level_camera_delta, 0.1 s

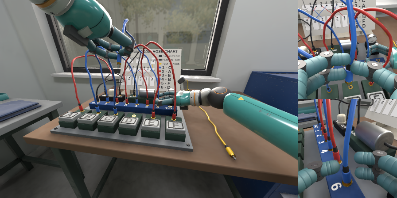R 37 177 417, -84 23 50, 52 4 85, 18, tips 0 -19 130, 12 17 130, -12 17 130. L -80 -7 303, 27 47 84, 94 5 -33, 1, tips 0 12 130, 12 -4 130, -12 -8 130. Base. Head 0 23. Camera 251, 0 39 92, 100 0 0

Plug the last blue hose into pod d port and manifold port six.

R500502500500500500505t500498500i500504500m500502500 L500501500500500500499t500488492i500508495m500508495
